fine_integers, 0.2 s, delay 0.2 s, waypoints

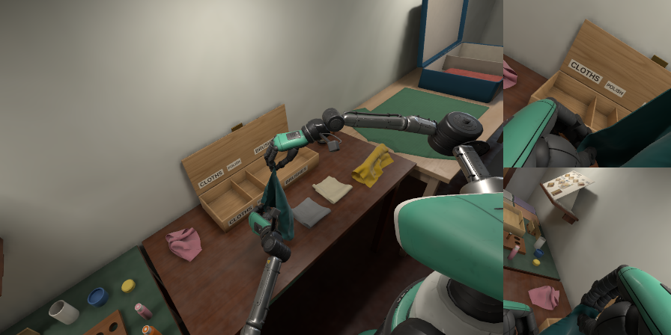R 575 -50 1154, 25 35 -90, 51 75 43, 0, tips 16 45 122, 21 57 125, 5 56 124, -12 53 122, -27 55 109. L 601 -10 966, 44 -80 -41, -88 -48 1, 0, tips 15 -45 122, 20 -56 125, 4 -55 124, -12 -52 122, -28 -54 109. Base. Camera 97 329 1692, 65 -40 -65, -62 -77 -15
57542,-5044,115417,8698,28041,6292,0,1558,4534,12156,2142,5700,12477,457,5566,12385,-1234,5315,12188,-2718,5482,10901,60144,-980,96573,19378,-11346,12479,0,1500,-4503,12172,2047,-5582,12472,372,-5456,12375,-1239,-5250,12165,-2772,-5434,10947,0,0,0

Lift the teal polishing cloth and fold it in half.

57853,-5295,115017,9143,27862,6184,0,1722,5682,11626,2002,4793,12163,473,5267,12249,-1235,5385,12188,-2798,5572,10903,60383,112,97073,19457,-12302,11842,0,1724,-5799,11575,1995,-4589,12074,395,-5193,12271,-1239,-5306,12164,-2752,-5496,10947,-1,-68,1
